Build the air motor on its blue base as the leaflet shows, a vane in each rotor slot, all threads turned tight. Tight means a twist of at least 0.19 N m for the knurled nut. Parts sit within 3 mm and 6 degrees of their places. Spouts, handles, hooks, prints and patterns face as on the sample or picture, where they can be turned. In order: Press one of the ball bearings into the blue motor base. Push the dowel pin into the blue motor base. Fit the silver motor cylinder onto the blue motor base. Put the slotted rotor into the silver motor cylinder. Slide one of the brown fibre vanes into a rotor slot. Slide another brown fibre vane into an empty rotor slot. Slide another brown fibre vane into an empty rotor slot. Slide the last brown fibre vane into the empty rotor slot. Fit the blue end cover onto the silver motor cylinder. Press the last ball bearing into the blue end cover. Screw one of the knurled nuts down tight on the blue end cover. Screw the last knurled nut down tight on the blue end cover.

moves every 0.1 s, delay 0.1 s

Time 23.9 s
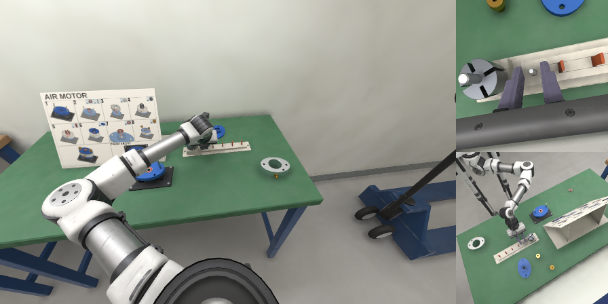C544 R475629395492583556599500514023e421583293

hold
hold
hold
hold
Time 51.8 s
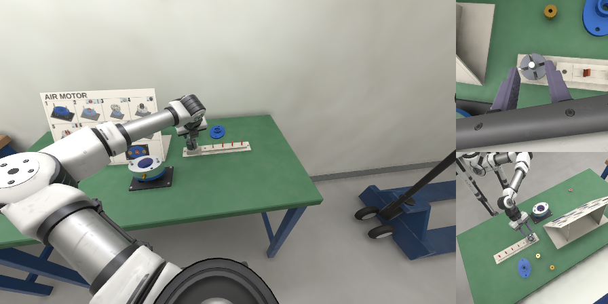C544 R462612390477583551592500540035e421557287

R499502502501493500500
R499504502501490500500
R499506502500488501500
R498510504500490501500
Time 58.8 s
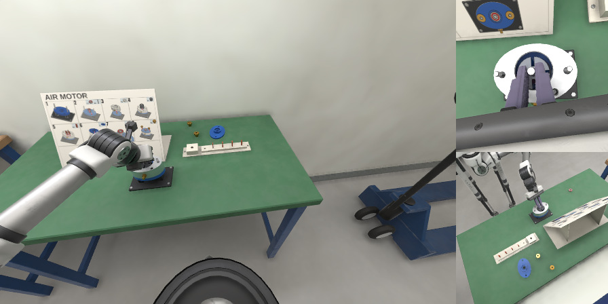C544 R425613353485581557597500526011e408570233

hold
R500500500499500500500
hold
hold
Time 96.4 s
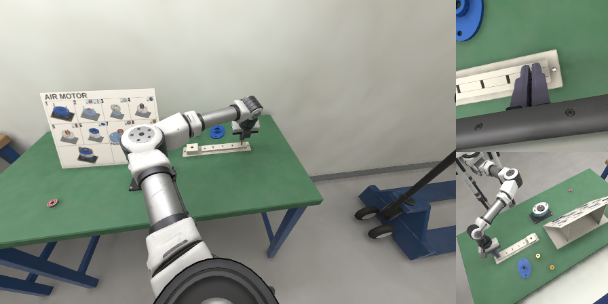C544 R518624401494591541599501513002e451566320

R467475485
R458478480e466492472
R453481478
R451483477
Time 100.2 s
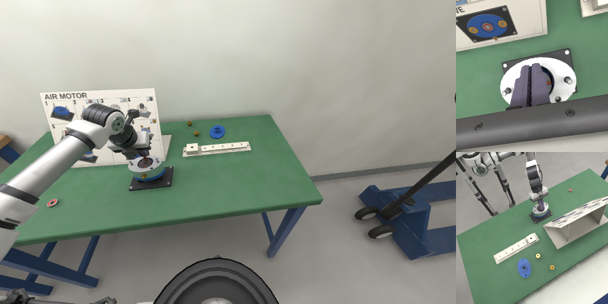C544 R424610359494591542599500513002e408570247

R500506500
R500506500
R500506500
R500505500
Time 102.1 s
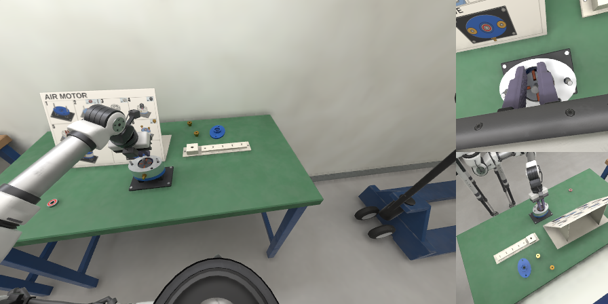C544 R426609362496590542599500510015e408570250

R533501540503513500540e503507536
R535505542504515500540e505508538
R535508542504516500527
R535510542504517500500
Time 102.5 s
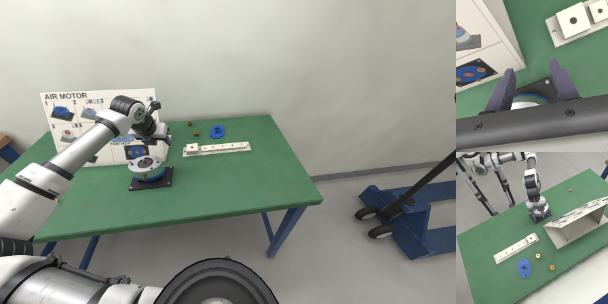C544 R441610378505588546599500489059e410573266

R536511542504517499500
R536511541504517499500
R535511541504516499500
R535512541504516499500
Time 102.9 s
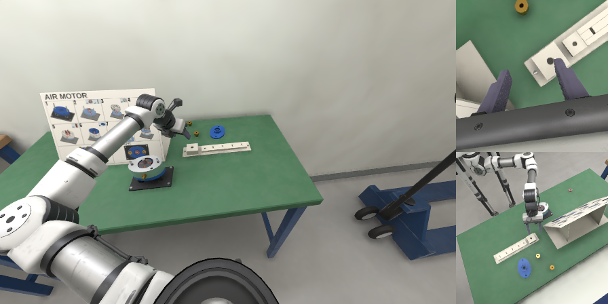C544 R456615396519586548594500465059e416578283

R536512540504516498500
R536513540504516498500
R535513540504517498500
R534514539504516498500
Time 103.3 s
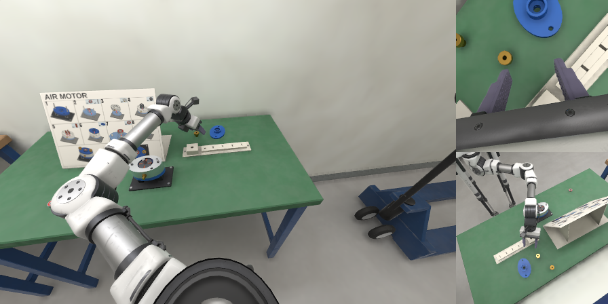C544 R471621413533583546582499443059e427584300

R532513536504515498500
R530513533503513498500
R524512526502510498500
R517510519501506499500
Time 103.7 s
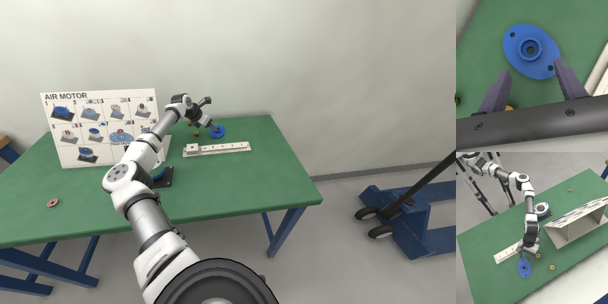C544 R484626426544580541569499428059e441588314

R510507513
R506504508
R503503504
R501502502
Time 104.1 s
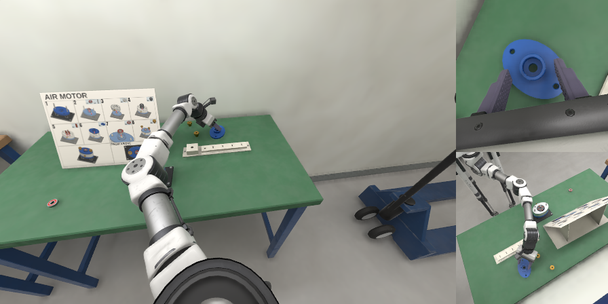C544 R487629430545580541568499427059e446589318

hold
hold
hold
R502506503
R505513505501501499500
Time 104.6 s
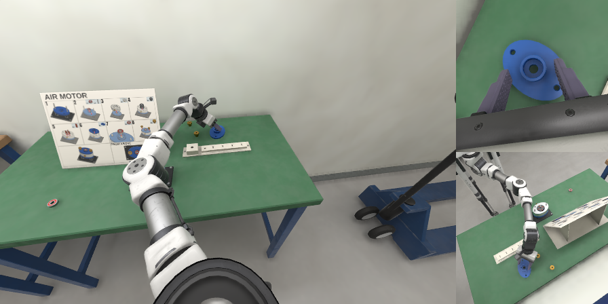C544 R487629431545580541568499427059e446589318

R506514505
R503510504
R502505502
R501503501
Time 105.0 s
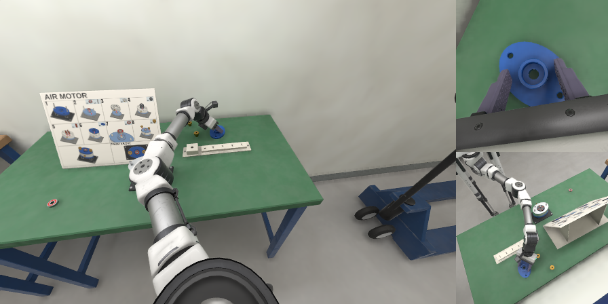C544 R490634433546579541567499426059e449592319

R501502500
hold
R500500500
hold
R500500500500500500460
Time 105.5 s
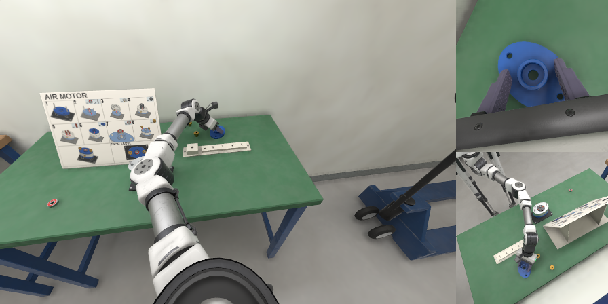C544 R490635433546579541567499426059e449592319

R500500500500500500460
R500500500500500500460
R500500500500500500460
R500500500500500500460
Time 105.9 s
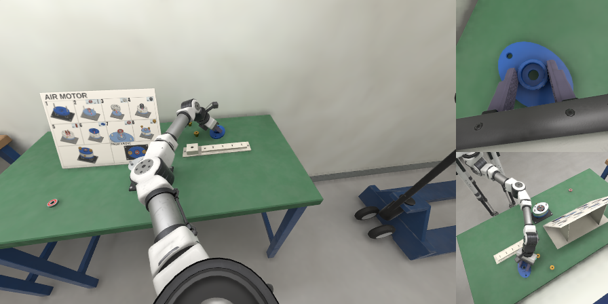C544 R490635433546579541567499426041e449592319

hold
R500499499
R497492496500498500500
R493483492500495500500
R487476486500489500500
R482475481500484500500
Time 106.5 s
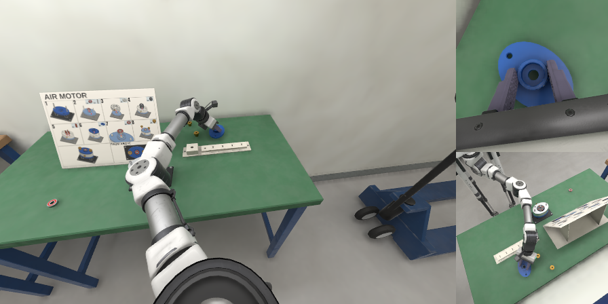C544 R488632431544579543570500428041e445591317

R479477477500481500500
R478479475500481499500
R478481474500480499500
R477482474500480500500e476486473
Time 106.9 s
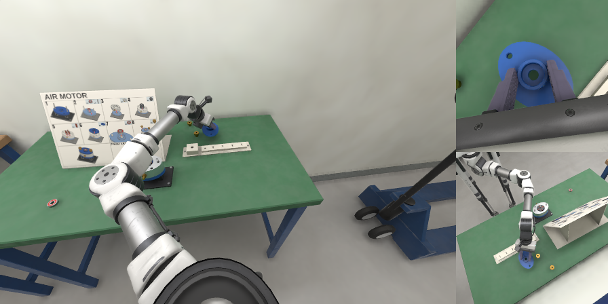C544 R479621421530579554588500452041e429583303

R477483474500480500500
R477484473500480500500
R476484472500480500500
R476484472500481500500
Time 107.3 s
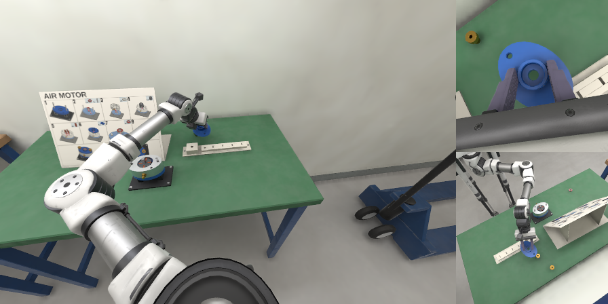C544 R469613409512579560598500480041e421575292

R476485472500481499500
R476486472500480499500
R475487471499480500500
R476487470499480500500
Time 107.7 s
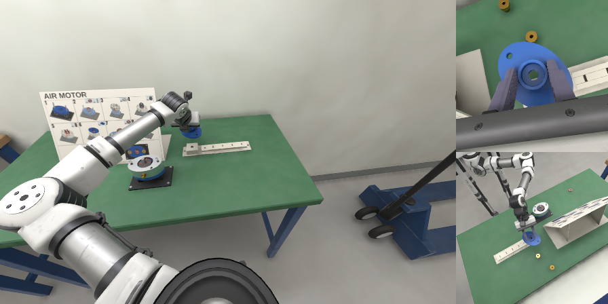C544 R458607397495579562600500509041e416569282

R476488470500480500500
R476488470500480500500
R475489470500480500500
R475490469500480500500
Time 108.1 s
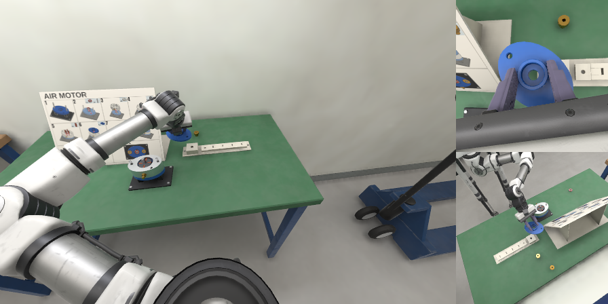C544 R449603386479579558594500534041e414564275

R475491468500480500500
R476491468499480500500
R476493468499480500500
R476495468500480500500
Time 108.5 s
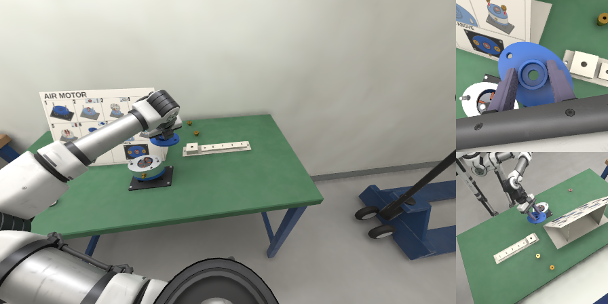C544 R437599371462579548578500563041e412558265

R476499468500481500500
R477501470500483501500
R481506474499487501500
R486509480499492500500
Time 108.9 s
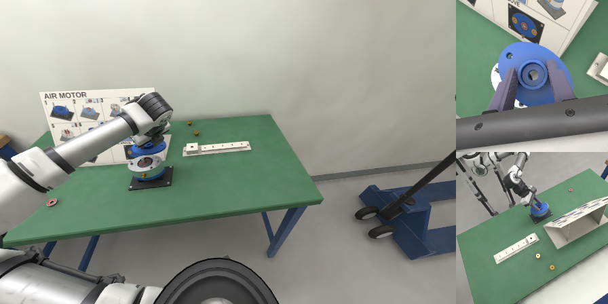C544 R428598360451579538561500579041e412557260

R491510487500496500500
R495508492
R498505496
R499503499
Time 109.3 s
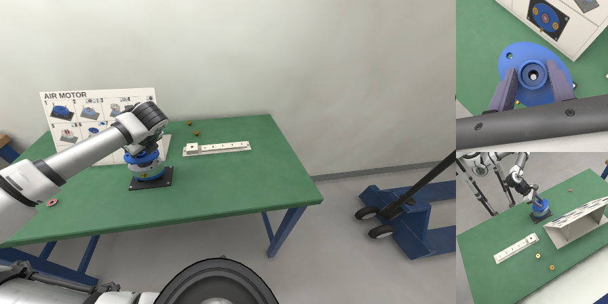C544 R424602353448578533554500584041e410558254

hold
hold
hold
R501500500
R501502500
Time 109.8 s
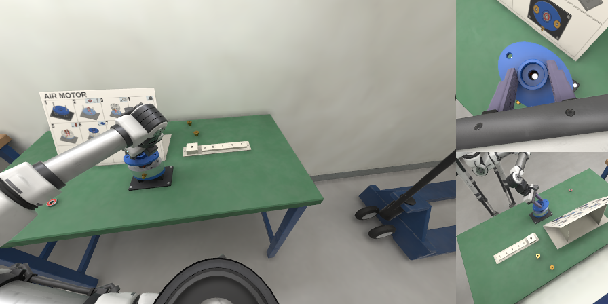C544 R423603353448579533555500584041e410559254

R501504500
R500505500
R500505500
R500505500
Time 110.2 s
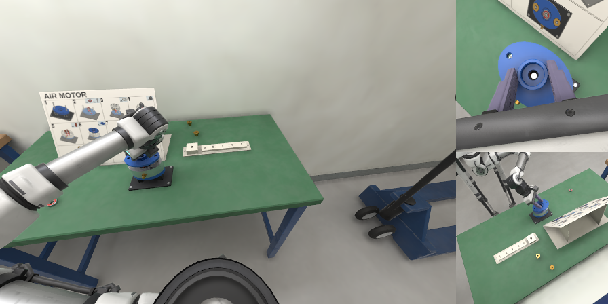C544 R423605353448578534555500584041e410560254

R500506500
R500506500
R501506500
R501505500
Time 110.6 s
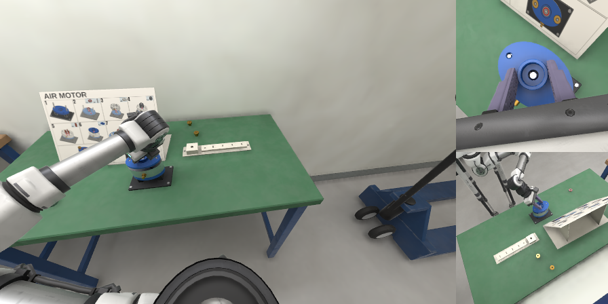C544 R424608353448579534555500584041e410561255

R500505499
R500505500
R500506500
R500505500
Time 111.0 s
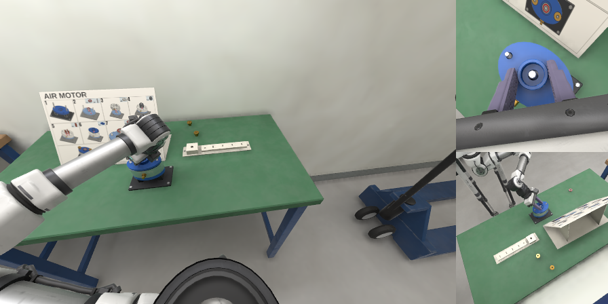C544 R424610353448578534554500584041e410562255

R500504500
hold
R500500500500500500500
hold
hold
